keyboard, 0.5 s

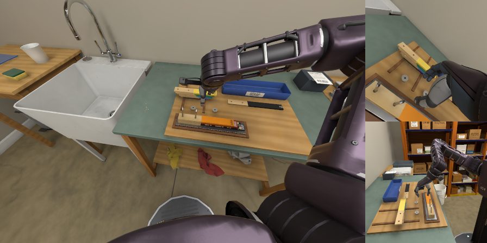R 80 326 374, 0 100 0, 16 0 99, 45, tips 13 10 104, 20 68 105, 6 68 105, -8 34 55, -18 32 49. Base. Camera 1305, 0 78 62, 100 0 0

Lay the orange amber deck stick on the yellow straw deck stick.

> d6 f62 s32
